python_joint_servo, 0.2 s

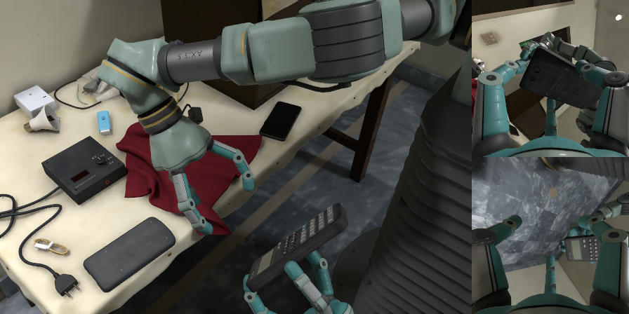R joints 106 -5 116 79 30 129 -24, 510 -317 872, -10 53 -84, 0 85 53, 98, tips 0 -58 147, 49 28 147, -48 28 147. L joints 41 -10 -33 40 -59 90 -126, 533 -171 871, 0 -79 61, 29 58 76, 84, tips 0 52 146, 41 -23 146, -44 -24 146. Torso joints 240. Camera 841 18 1431, -54 -47 -70, -67 75 1
right.servo_j([1.857, -0.093, 2.019, 1.374, 0.515, 2.243, -0.420])
right.gripper.move(0.098)
right.move_thumb(0.000, -0.058, 0.147)
right.move_index(0.049, 0.028, 0.147)
right.move_middle(-0.048, 0.028, 0.147)
left.servo_j([0.708, -0.169, -0.569, 0.694, -1.024, 1.564, -2.198])
left.gripper.move(0.084)
left.move_thumb(0.000, 0.052, 0.146)
left.move_index(0.041, -0.023, 0.146)
left.move_middle(-0.044, -0.024, 0.146)
torso.move(0.240)

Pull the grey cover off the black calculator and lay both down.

right.servo_j([1.960, -0.104, 2.119, 1.459, 0.399, 2.377, -0.382])
right.gripper.move(0.102)
right.move_thumb(0.000, -0.059, 0.147)
right.move_index(0.051, 0.030, 0.147)
right.move_middle(-0.051, 0.029, 0.147)
left.servo_j([0.707, -0.169, -0.569, 0.696, -1.023, 1.561, -2.195])
left.gripper.move(0.069)
left.move_thumb(0.000, 0.010, 0.134)
left.move_index(-0.001, 0.003, 0.126)
left.move_middle(0.003, 0.009, 0.122)
